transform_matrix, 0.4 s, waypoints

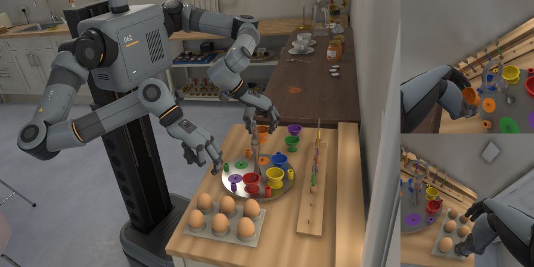R 521 -258 167, 0 0 -100, 100 0 0, 67, tips 16 5 123, 27 88 124, 6 89 125, -13 40 66. L 557 10 132, 0 1 -100, -87 -49 0, 44, tips 17 -15 123, 26 -74 125, 6 -77 125, -13 -42 57. Base. Camera 971 -782 655, -56 66 -50, 81 57 -14
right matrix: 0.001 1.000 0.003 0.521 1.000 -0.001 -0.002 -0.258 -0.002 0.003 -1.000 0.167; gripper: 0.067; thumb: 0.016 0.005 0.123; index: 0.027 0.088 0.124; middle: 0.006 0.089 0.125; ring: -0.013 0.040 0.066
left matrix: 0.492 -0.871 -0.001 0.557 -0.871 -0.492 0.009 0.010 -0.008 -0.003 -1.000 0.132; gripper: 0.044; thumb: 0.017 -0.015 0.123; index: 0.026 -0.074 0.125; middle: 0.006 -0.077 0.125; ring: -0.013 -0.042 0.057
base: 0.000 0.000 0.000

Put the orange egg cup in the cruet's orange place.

right matrix: 0.002 1.000 0.002 0.521 1.000 -0.002 -0.002 -0.257 -0.002 0.002 -1.000 0.167; thumb: 0.017 0.005 0.123; index: 0.028 0.088 0.124
left matrix: 0.490 -0.872 0.000 0.557 -0.872 -0.490 0.005 0.001 -0.004 -0.002 -1.000 0.126; gripper: 0.029; thumb: 0.017 -0.027 0.122; index: 0.026 -0.069 0.124; middle: 0.006 -0.069 0.123
base: 0.000 0.000 0.001
